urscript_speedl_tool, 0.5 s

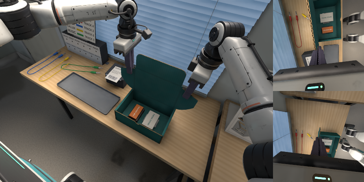R 219 429 352, -6 100 5, -54 1 -84, 2. L -10 429 485, 6 100 -3, -49 1 -87, 2. Base. Camera 634, 3 76 65, 100 -4 0

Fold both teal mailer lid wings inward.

speedl(in_tool([-0.006, 0.024, 0.000, 0.08, 0.00, 0.98]), a=5) # right
rq_move(247) # right
speedl(in_tool([0.007, 0.024, 0.003, 0.08, 0.01, -0.99]), a=5) # left
rq_move(246) # left
set_base([0.000, 0.000, 0.000])
